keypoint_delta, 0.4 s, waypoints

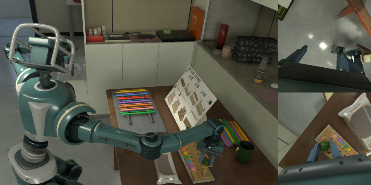R 351 885 863, 0 100 0, -92 0 38, 35. L -438 794 1546, 0 100 0, 67 0 -74, 110. Base. Camera 1766, 2 52 85, 100 -4 0

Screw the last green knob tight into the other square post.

R500500500499500545501501457 B500500500
